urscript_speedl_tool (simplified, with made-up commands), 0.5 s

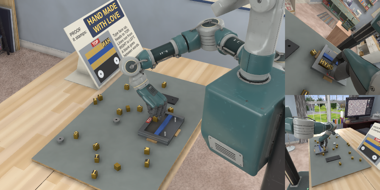R 48 836 1043, -1 100 0, 87 1 -48, 5, tips 15 32 124, 16 61 125, 7 44 64, -10 42 57, -21 41 52. Camera 885, 0 58 82, 100 0 0

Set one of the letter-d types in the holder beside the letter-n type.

speedl(in_tool([0.000, 0.000, 0.000, 0.00, 0.00, 0.00]), a=5)
rq_move(225)
set_thumb([-0.002, -0.022, 0.005])
set_index([-0.002, 0.021, 0.004])
set_middle([0.000, 0.000, 0.004])
set_ring([0.000, 0.000, 0.005])
set_little([0.000, 0.000, 0.000])
